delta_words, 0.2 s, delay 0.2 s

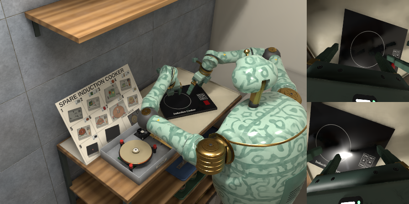R 239 1017 1440, -30 95 11, 62 11 78, 108. L 90 1010 1363, 4 90 42, 95 -17 26, 110. Base. Camera 1079, 1 61 79, 100 -1 0

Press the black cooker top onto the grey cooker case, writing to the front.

R right 17 up 2 near 11 tipaway 1 cw 18 tipleft 3 L right 0 B500500500
